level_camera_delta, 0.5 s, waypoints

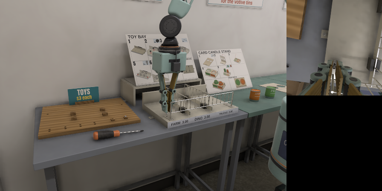R 107 334 863, 0 100 0, 90 0 43, 7. Base. Camera 411, 0 31 95, 100 0 0

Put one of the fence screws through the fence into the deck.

R500512500500500500493 B500500500
